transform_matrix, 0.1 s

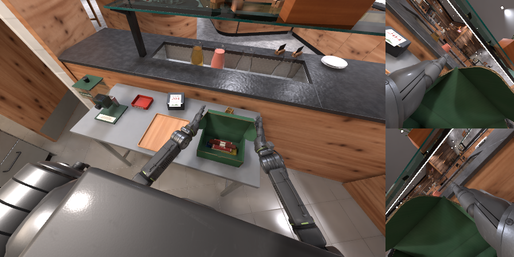R 543 -114 1000, 47 88 -5, 88 -47 -8, 25, tips 47 87 62, 23 121 81, 4 129 85, -15 122 82, -33 103 71. L 540 53 998, 49 -87 -5, -86 -50 8, 23, tips 46 -87 62, 22 -118 85, 4 -129 86, -15 -122 82, -34 -103 72. Base. Head 17 56. Camera 119 21 1503, 54 17 -83, 30 -95 0
right matrix: 0.088 0.880 0.467 0.543 0.005 -0.469 0.883 -0.114 0.996 -0.075 -0.045 1.000; gripper: 0.025; thumb: 0.047 0.087 0.062; index: 0.023 0.121 0.081; middle: 0.004 0.129 0.085; ring: -0.015 0.122 0.082; little: -0.033 0.103 0.071
left matrix: 0.096 -0.864 0.495 0.540 -0.005 -0.497 -0.868 0.053 0.995 0.081 -0.053 0.998; gripper: 0.023; thumb: 0.046 -0.087 0.062; index: 0.022 -0.118 0.085; middle: 0.004 -0.129 0.086; ring: -0.015 -0.122 0.082; little: -0.034 -0.103 0.072
base: 0.000 0.000 0.000
head: 0.305 0.974

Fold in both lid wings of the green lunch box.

right matrix: 0.089 0.840 0.535 0.539 -0.003 -0.537 0.844 -0.091 0.996 -0.076 -0.045 0.983; gripper: 0.026; thumb: 0.049 0.087 0.062; little: -0.033 0.103 0.072
left matrix: 0.097 -0.822 0.561 0.537 0.002 -0.564 -0.826 0.029 0.995 0.081 -0.053 0.982; thumb: 0.045 -0.087 0.062; index: 0.022 -0.120 0.082; middle: 0.004 -0.128 0.086; ring: -0.014 -0.122 0.081; little: -0.033 -0.102 0.072
